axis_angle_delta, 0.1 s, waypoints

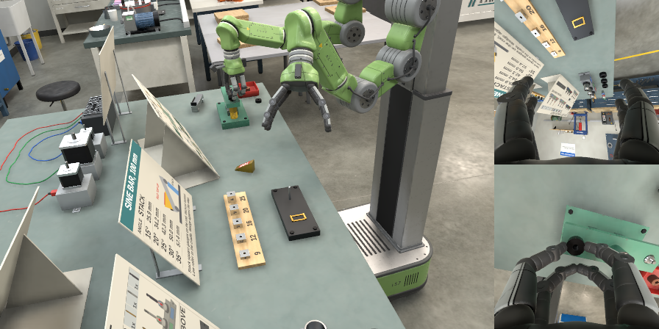R 543 -195 124, 0 0 -100, 16 -99 0, 22, tips 19 -20 146, 18 18 146, -18 6 142, -18 -6 142. L 535 436 285, 30 57 -77, -88 47 0, 126, tips 18 74 147, 18 -74 147, -18 -74 147, -18 74 147. Base. Camera 851 1256 737, -18 -82 -54, -96 27 -8

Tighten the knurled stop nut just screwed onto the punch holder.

right position: 0.0 0.0 0.0; rotation: 0.00 -0.16 -0.99 0.5; gripper: 0.7; thumb: -0.1 1.9 -0.7; index: 0.0 -2.6 -1.1; middle: 0.0 -1.2 -0.5; ring: 0.0 1.1 -0.6
left position: 0.0 0.0 0.0
base: 0.0 -0.1 0.0
